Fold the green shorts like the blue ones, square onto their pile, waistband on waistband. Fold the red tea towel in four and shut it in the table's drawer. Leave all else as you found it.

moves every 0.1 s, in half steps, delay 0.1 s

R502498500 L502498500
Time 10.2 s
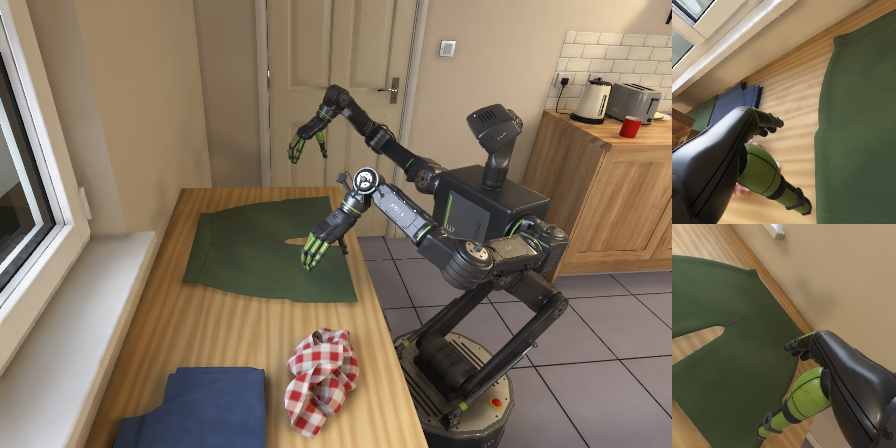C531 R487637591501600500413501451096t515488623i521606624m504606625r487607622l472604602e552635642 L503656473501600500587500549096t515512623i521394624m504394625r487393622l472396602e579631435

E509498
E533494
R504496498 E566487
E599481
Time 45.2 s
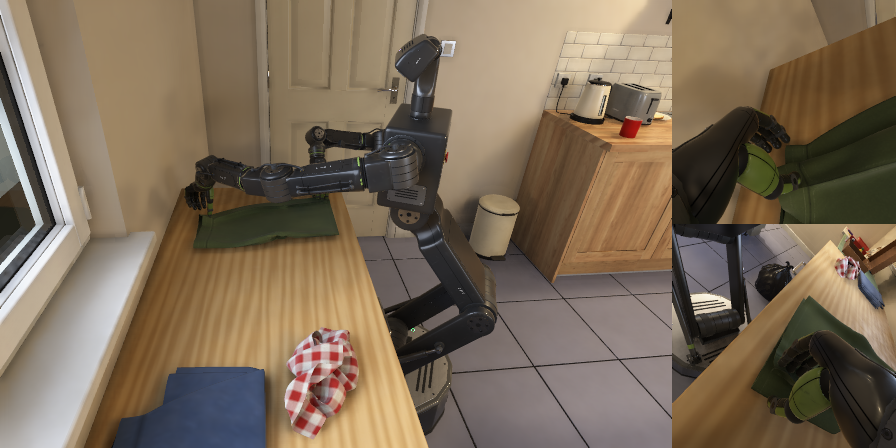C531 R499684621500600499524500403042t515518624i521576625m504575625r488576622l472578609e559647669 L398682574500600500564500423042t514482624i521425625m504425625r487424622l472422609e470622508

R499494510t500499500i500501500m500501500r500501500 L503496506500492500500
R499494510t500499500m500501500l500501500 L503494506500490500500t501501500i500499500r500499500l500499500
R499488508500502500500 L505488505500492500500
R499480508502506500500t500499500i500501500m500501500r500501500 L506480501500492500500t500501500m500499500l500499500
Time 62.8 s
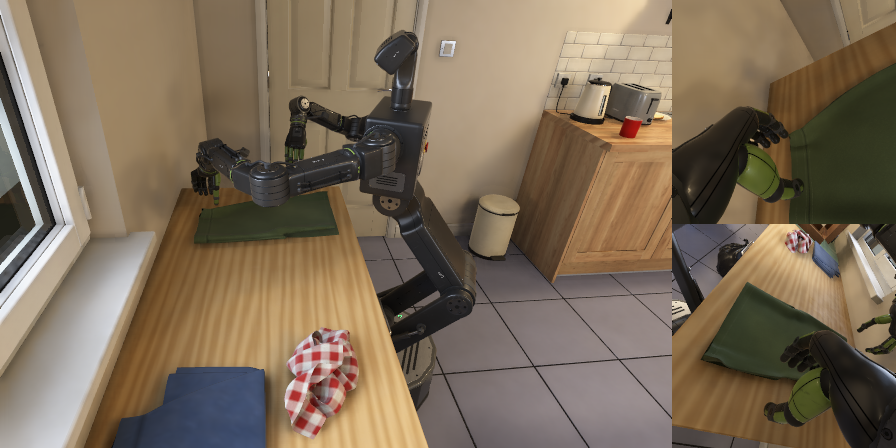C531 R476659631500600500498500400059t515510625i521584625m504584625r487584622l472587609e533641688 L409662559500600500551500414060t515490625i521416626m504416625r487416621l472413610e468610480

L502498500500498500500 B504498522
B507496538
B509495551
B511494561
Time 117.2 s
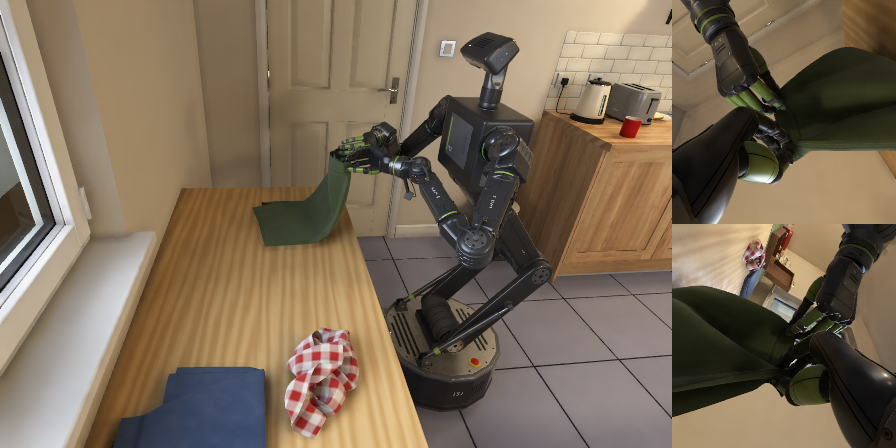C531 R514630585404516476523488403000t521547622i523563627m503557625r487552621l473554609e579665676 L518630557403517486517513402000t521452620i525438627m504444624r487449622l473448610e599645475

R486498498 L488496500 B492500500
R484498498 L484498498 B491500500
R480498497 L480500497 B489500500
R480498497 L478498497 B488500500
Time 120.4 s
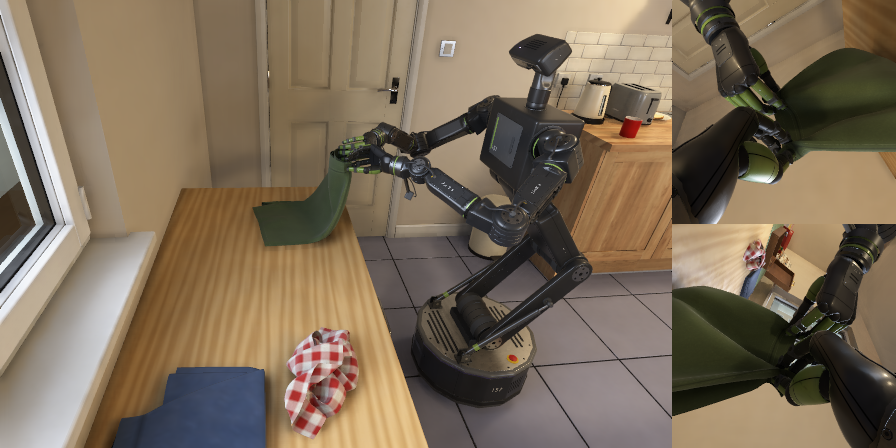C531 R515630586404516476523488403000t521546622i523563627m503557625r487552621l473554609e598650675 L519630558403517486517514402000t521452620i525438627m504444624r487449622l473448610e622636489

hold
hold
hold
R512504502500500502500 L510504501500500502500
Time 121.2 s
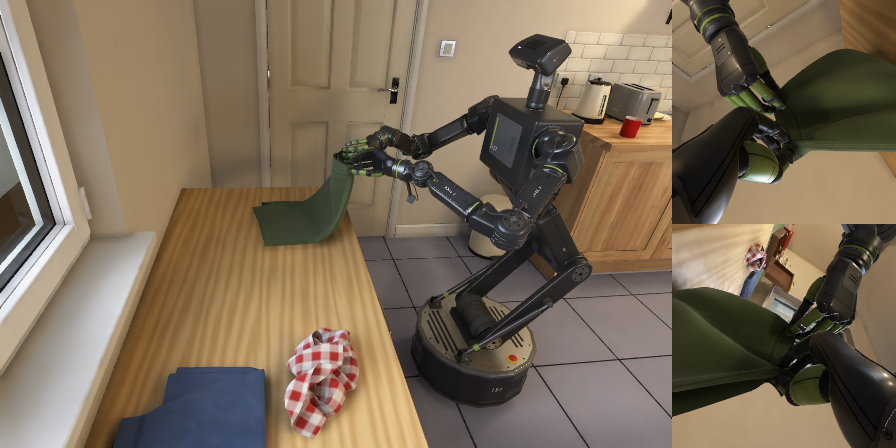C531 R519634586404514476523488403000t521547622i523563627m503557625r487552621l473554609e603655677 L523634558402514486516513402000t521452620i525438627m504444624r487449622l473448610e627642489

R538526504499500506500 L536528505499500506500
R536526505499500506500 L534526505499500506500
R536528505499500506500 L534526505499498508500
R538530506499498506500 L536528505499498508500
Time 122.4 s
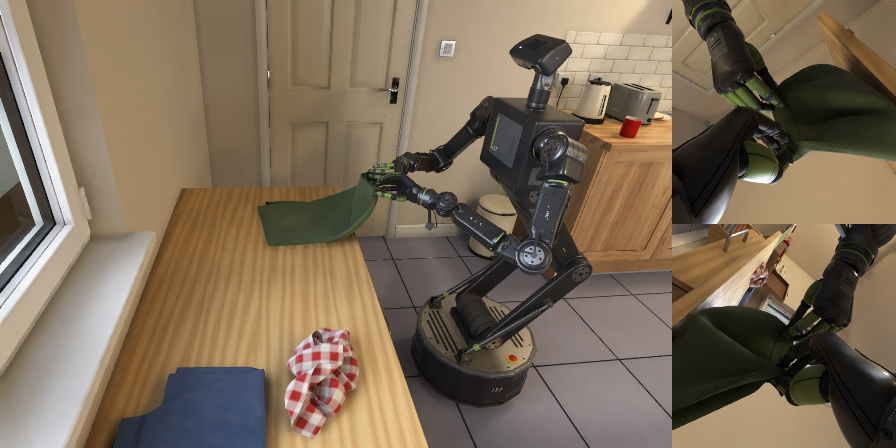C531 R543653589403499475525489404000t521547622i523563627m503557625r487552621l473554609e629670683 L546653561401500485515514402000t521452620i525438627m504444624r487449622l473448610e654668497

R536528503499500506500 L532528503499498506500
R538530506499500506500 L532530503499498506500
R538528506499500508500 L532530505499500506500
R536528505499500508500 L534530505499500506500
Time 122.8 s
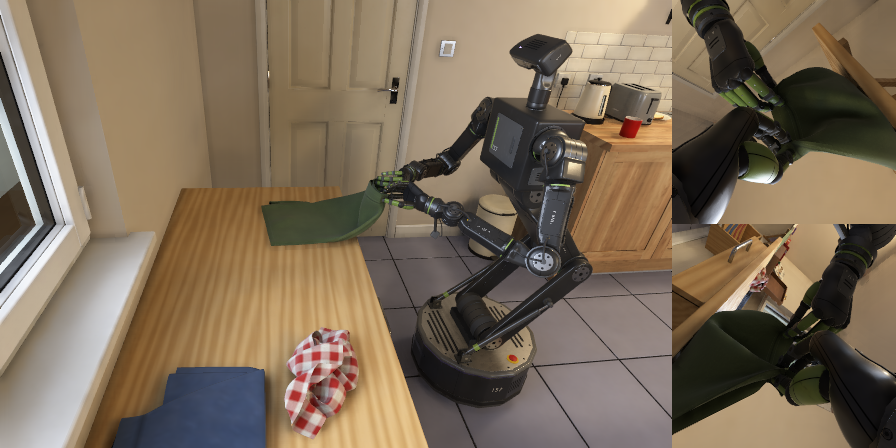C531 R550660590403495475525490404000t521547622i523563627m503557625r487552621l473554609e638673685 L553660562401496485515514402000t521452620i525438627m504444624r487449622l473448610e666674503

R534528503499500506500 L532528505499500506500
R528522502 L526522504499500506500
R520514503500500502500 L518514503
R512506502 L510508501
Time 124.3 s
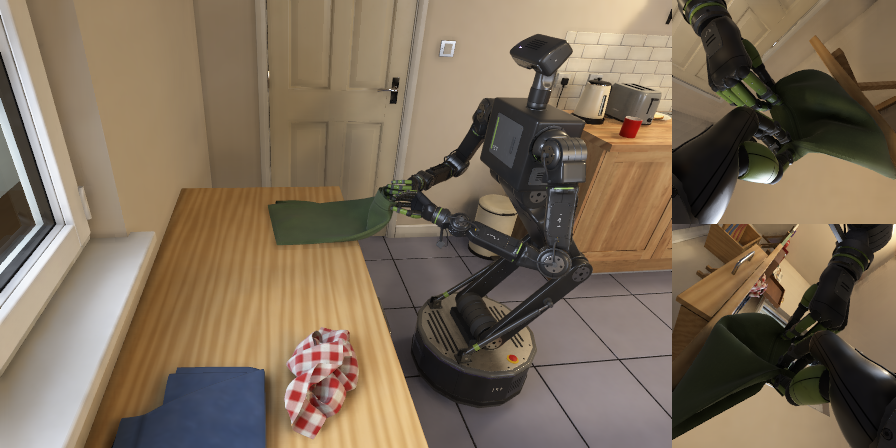C531 R557666591404491475526490404000t521547622i523563627m503557625r487552621l473554609e645674685 L559666563401492485514514402000t521452620i525438627m504444624r487449622l473448610e675677510

R484474496501500494500 L488474496501500494500
R475460492501500490500 L479460495503500490500
R469450491502500488500 L473450492504500488500
R463446490502500486500e452496483 L471446490502500486500
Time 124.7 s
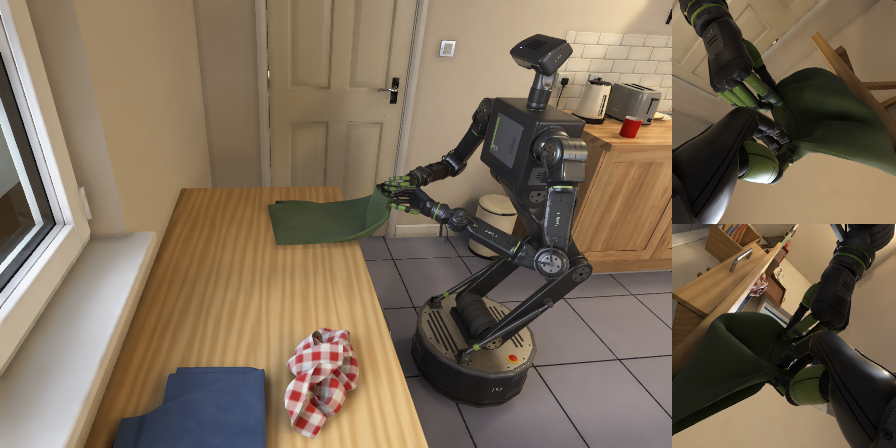C531 R553660590403496475526490404000t521547622i523563627m503557625r487552621l473554609e638673684 L556660562401497485515514402000t521452620i525438627m504444624r487449622l473448610e664672500

R463448490502500486500 L471450490502500484500
R463450488502500486500 L469452489502502484500
R460450486502500484500 L465452489502502484500
R458454486503500482500 L464454486502500484500
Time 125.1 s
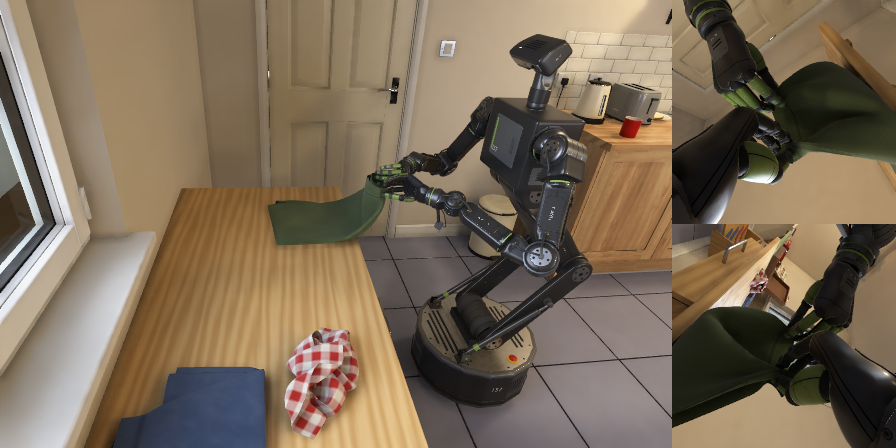C531 R545650588404507475524489404000t521547622i523563627m503557625r487552621l473554609e625671679 L548650560402509485516514402000t521452620i525438627m504445624r487449622l473448610e648659489

R459456488502500484500 L464456486502500484500
R469464491502500488500 L473464490502502486500
R479472493499500492500 L481472493501500490500
R492484497501500496500 L492484497501500496500
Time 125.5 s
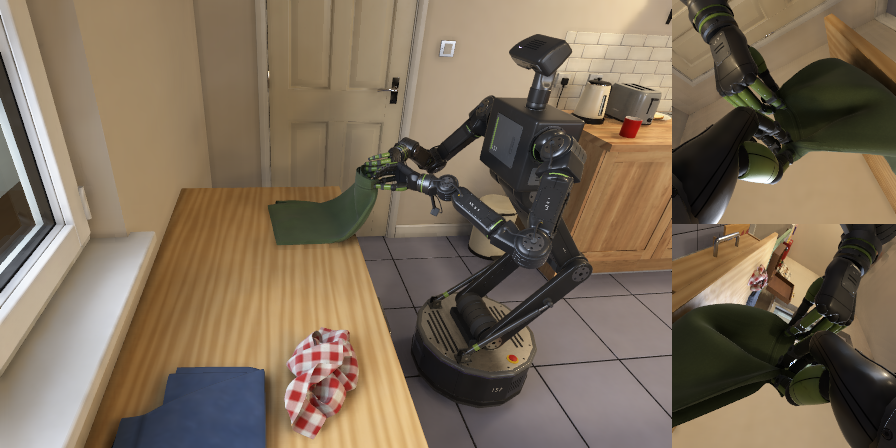C531 R536642585405519475523488403000t521547622i523563627m503556624r487552621l473554609e614666675 L541642557403520485518513403000t521452620i525438627m504445624r487449622l473448610e639648484

R500492500
hold
L502496502
hold
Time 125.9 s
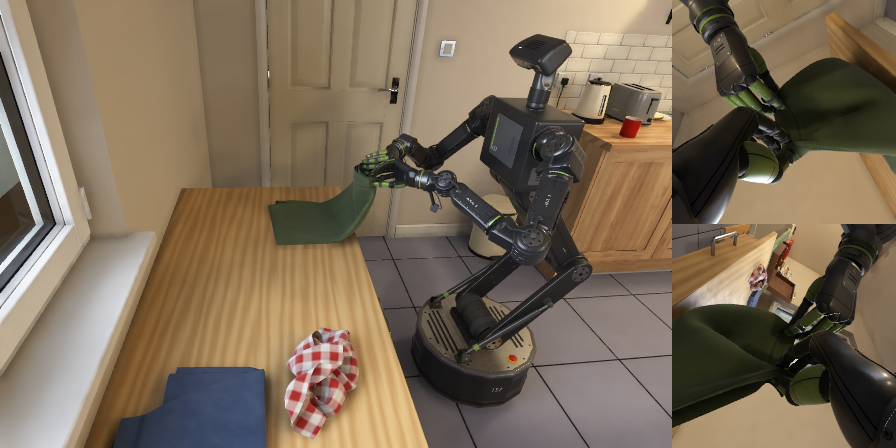C531 R535641584405520475523488403000t521547622i523563627m503556624r487552621l473554609e613665674 L540641556403521485518513403000t521452620i525438627m504445624r487449622l473448610e638647484

hold
hold
hold
B503500500
B511501500
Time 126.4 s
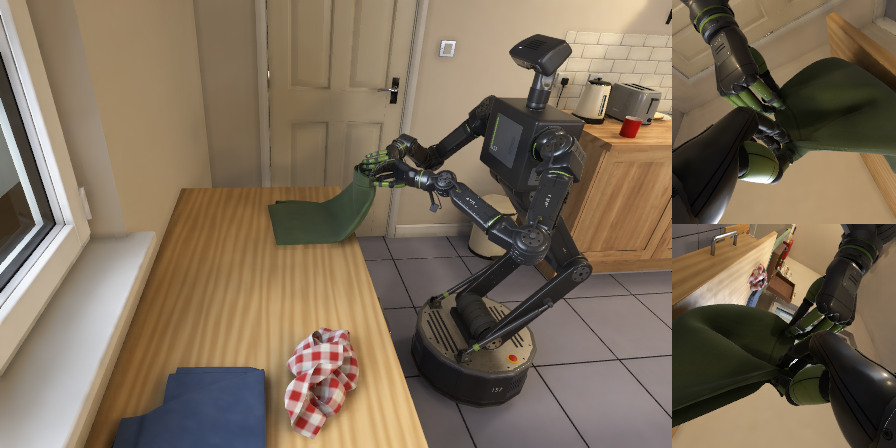C531 R535641584405519475523488403000t521547622i523563627m503556624r487552621l473554609e613665674 L540641556403521485518513403000t521452620i525438627m504445624r487449622l473448610e638647484

B521501501
B532502501
B541503501
B548503501
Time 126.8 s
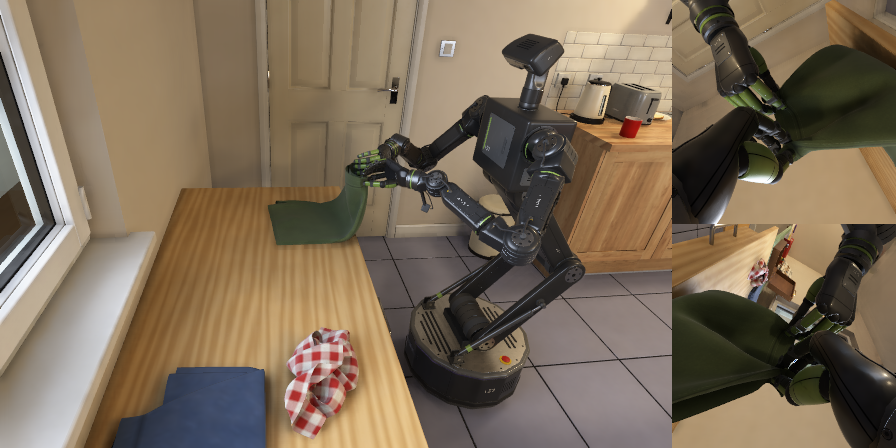C531 R523641581405519475523488404000t521547622i523563627m503556624r487552621l473554609e600665671 L527641553403520485518513403000t521452620i525438627m504445624r487449622l473448610e625647481

B552503502
B554504502
B554504502
B553503502
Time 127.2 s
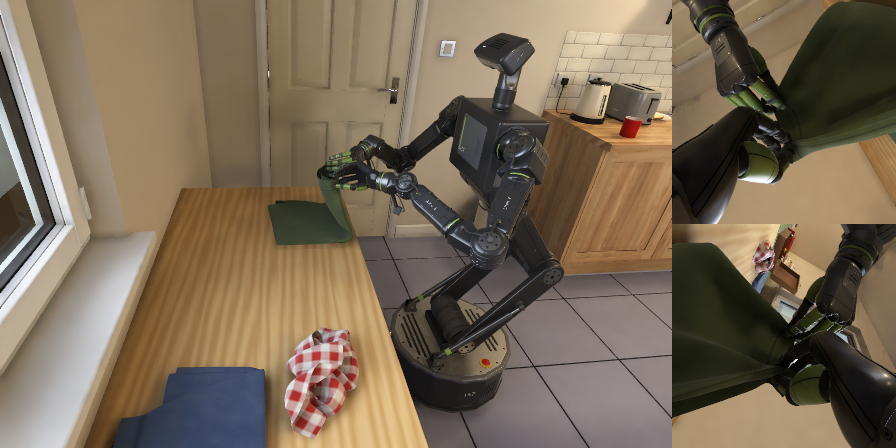C531 R499641575405520474524488404000t521547622i523563627m503556624r487552621l473554609e576665666 L503641547403521484519513403000t521452620i525438627m504445624r487449622l473448610e602647476

B549503502
B543503501
B535502501
B526502501
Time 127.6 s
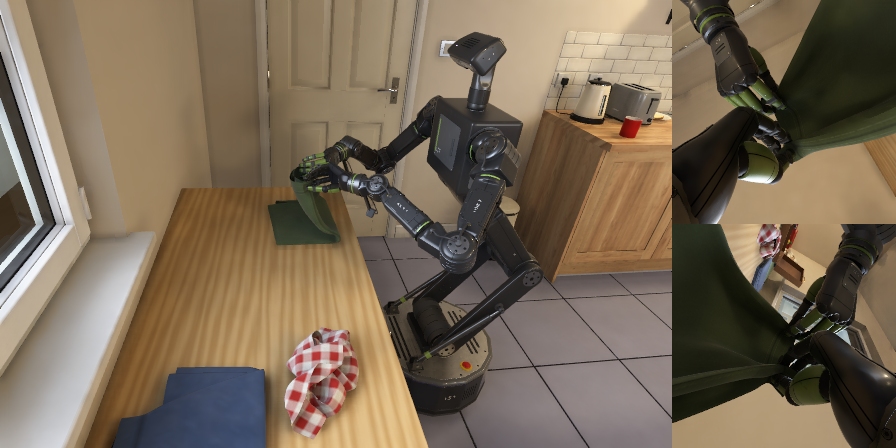C531 R480641570406520474524488404000t521547622i523563627m503556624r487552621l473554609e557665661 L485641542404521484519513403000t521452620i525438627m504445624r487449622l473448610e584647471

B515501501
hold
hold
hold
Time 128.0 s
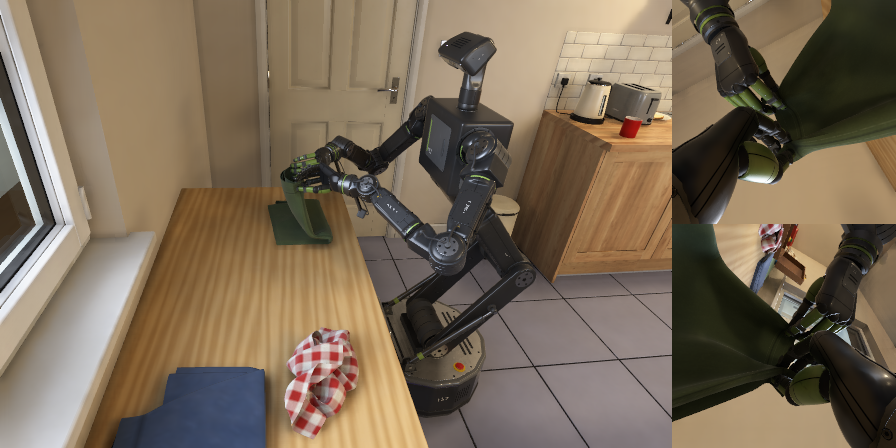C531 R477641569406519473525488404000t521547622i523563627m503556624r487552621l473554609e554665660 L482641541403521484519513403000t521452620i525438627m504445624r487449622l473448610e581647470

hold
hold
L498500500
hold
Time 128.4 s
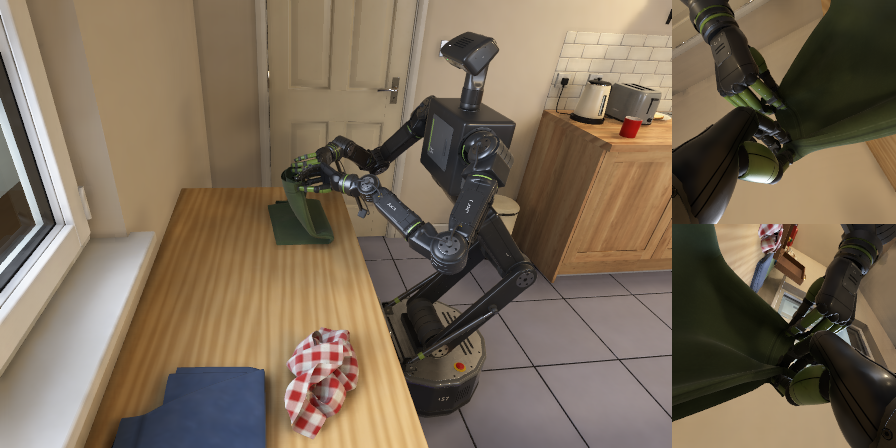C531 R476641569406520473525488404000t521547622i523563627m503556624r487552621l473554609e553665660 L481641541404521484519513403000t521452620i525438627m504445624r487449622l473448610e581647470

hold
hold
hold
hold
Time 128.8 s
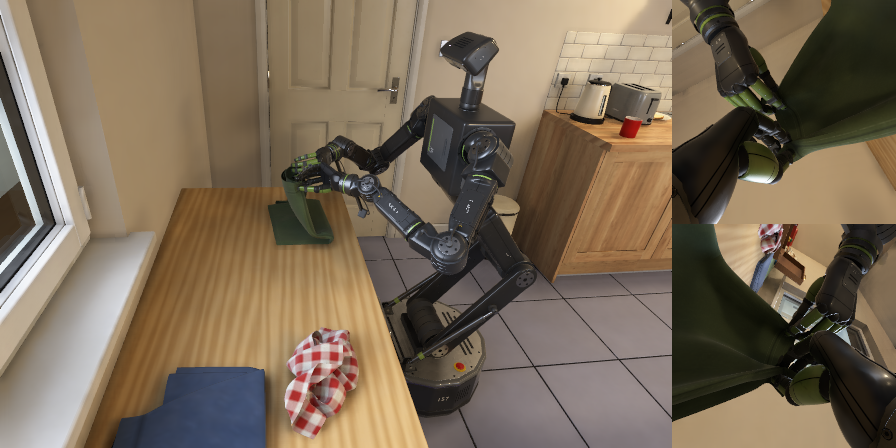C531 R477641569406520473525488404000t521547622i523563627m503556624r487552621l473554609e553665660 L482641541404521484519513403000t521452620i525438627m504445624r487449622l473448610e581647470

hold
hold
hold
hold
hold
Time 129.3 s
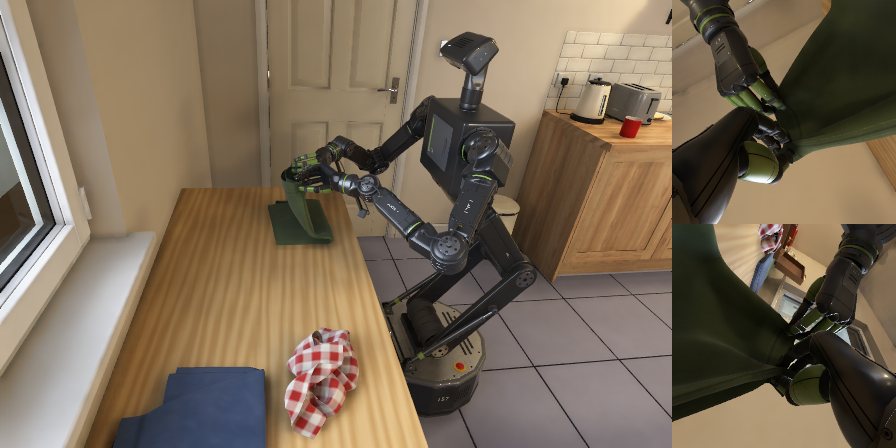C531 R477641569406520473525488404000t521547622i523563627m503556624r487552621l473554609e553665660 L482641541404521484519513403000t521452620i525438627m504445624r487449622l473448610e581647470

R494504501501500496500 L494504501501500496500
R486512500502500490500 L486512500502502490500
R476520498503500484500 L476522498503502484500
R470526497502500478500 L470526495504502478500
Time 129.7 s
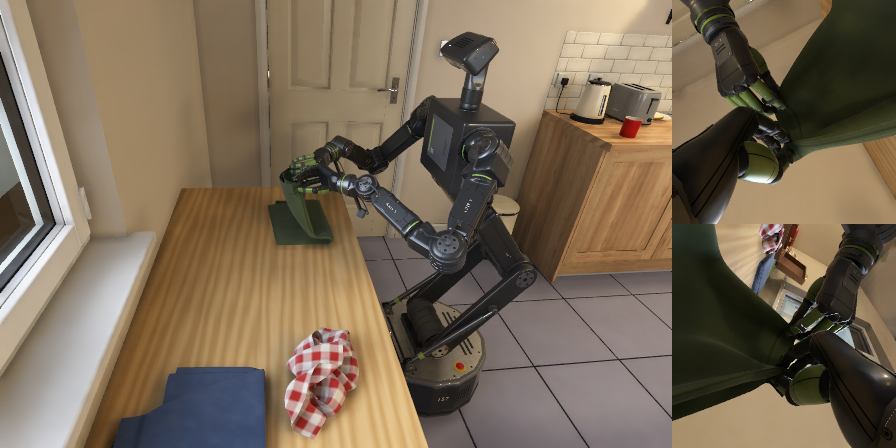C531 R474643569407525474524488404000t521547622i523563627m503556624r487552621l473554609e551664660 L479643541405526485519513403000t521452620i525438627m504445624r487449622l473448610e578644470

R468528499502500478500 L470528497506504479500
R468528499502500478500 L470528495506504479500
R468526499504500478500 L470528495504504476500
R468526499504500478500 L468528497504504478500
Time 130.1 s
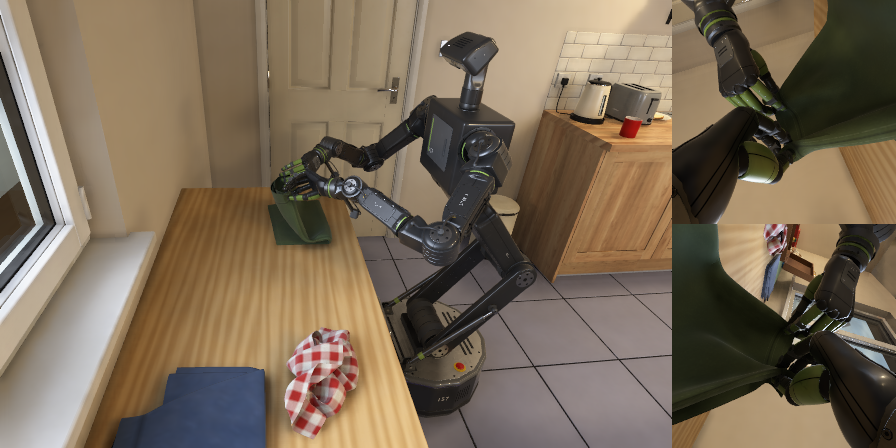C531 R467651568412541474522486403000t521546622i523563627m503556624r487552621l473554609e545659658 L472651540410542488519514403000t521452620i525438627m504445624r487449622l473448610e572636470

R470530499502500478500 L470530497504502478500
R472532499502500478500 L474532498504502478500
R474532500502500478500 L476534498506502477500
R478534500504500476500 L478536496506502477500
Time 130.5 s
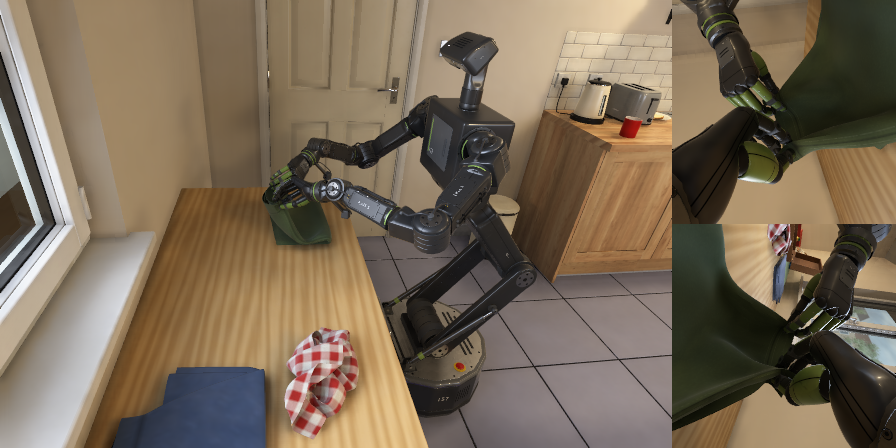C531 R460659568421556475519484403000t521546622i523563627m503556624r487552621l473554609e540656655 L466659539418557491520513403000t521452620i525438627m504445624r487449622l473448610e565629471

R478536500504500476500 L478536496506502479500
R475536502502500478500 L478536496506502479500
R475536502502498478500 L478536496504502476500
R478536500502498478500 L478536498504502476500m500510496
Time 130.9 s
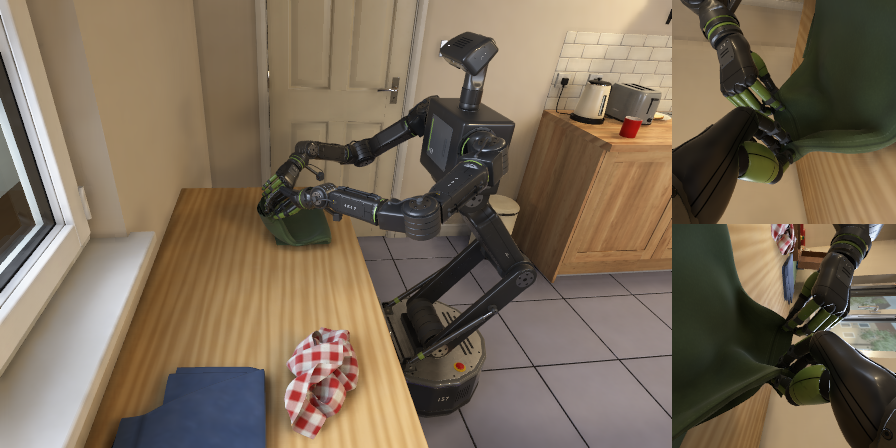C531 R454668568432569476517483403000t521546622i523563627m503556624r487552621l473554609e536652650 L460668538429570495521514403000t521452620i525438627m504445624r487449622l473448610e558623476

R482538501504500478500m502491496 L484538499506502479500
R485540504504500478500 L488540500506502479500
R485538504504500478500 L488540500506502479500t500472483i495529487r500501500
R485538504504500478500 L488538500505500481500
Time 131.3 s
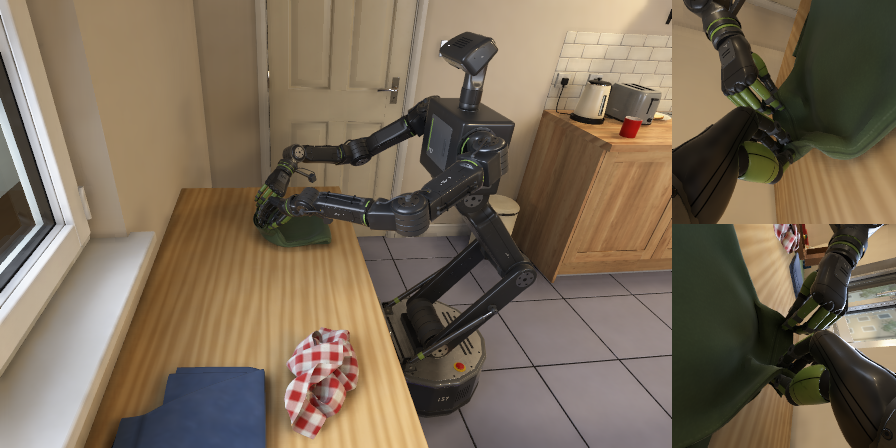C531 R450678568445581477515483403000t521547622i523563627m504556624r487552621l473554609e532648643 L456678538442581499522514403000t521452620i525438627m503447624r487449622l473448610e554628484

R489530502503500484500 L490532498503500484500
R493522503502502488500 L494520499502500488500i498530487l500501500
R498510502 L500510500m502508496
R502500500
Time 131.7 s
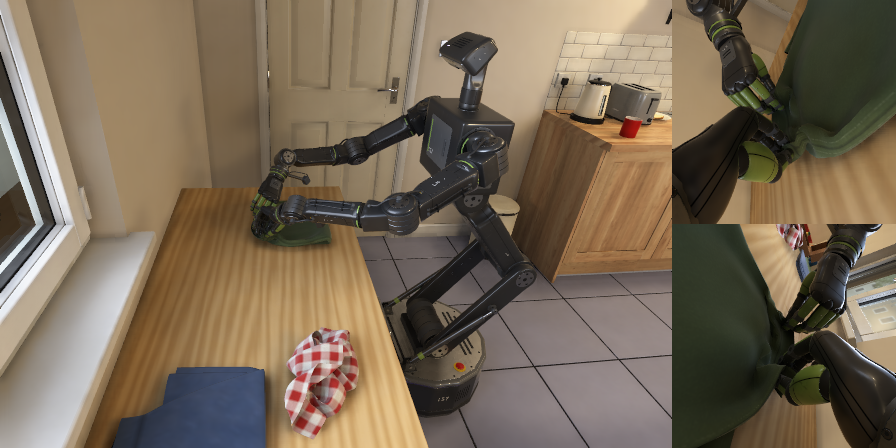C531 R448685568455587479512483402000t521547622i523563627m504556624r487552621l473554609e530645637 L454684537451587501523514404000t520451620i521437627m503448624r487450622l473448610e551631490

hold
hold
R502498502
hold
hold
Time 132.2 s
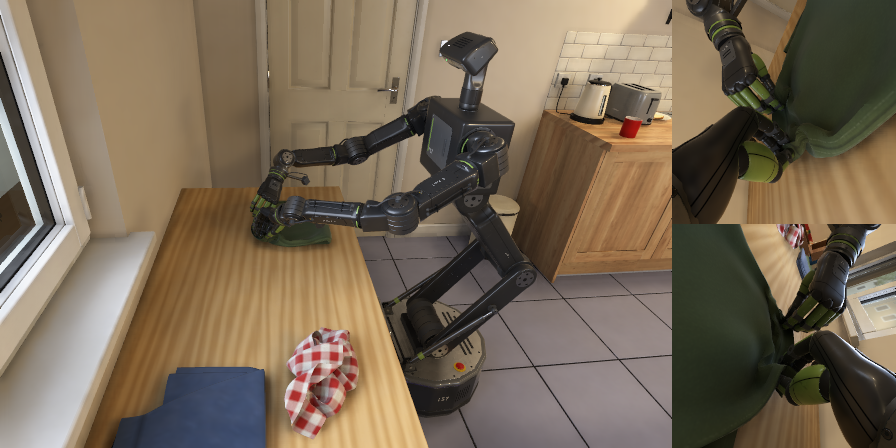C531 R448685568455587479512483402000t521547622i523563627m504556625r487552621l473554609e530645638 L455685537451587501523514404000t520451620i522437627m505448624r487450622l473449610e551631489

R502496502
hold
R504498503
R504498503
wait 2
R499496508509502497500t499528483i496475489m500492496r500501500l500501501 L501496496497498493500t500476486i497528488m500507496r500499500l500499500
